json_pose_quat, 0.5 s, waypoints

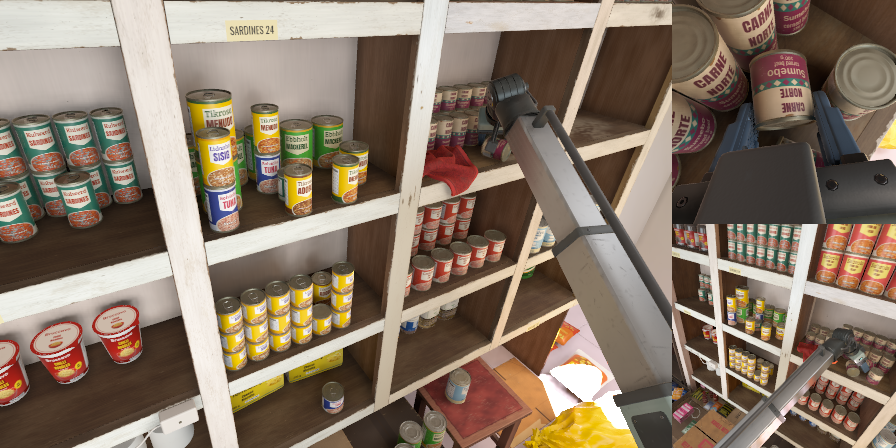R 404 -928 1284, -8 -71 -70, -99 1 10, 53. Camera 545 188 1635, 21 -83 -52, -96 -26 3
{"arm": {"position": [0.404, -0.928, 1.284], "rotation": [0.304, 0.664, -0.642, 0.235], "gripper": 0.053}}

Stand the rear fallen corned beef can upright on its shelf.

{"arm": {"position": [0.404, -0.928, 1.295], "rotation": [0.305, 0.667, -0.639, 0.233], "gripper": 0.040}}
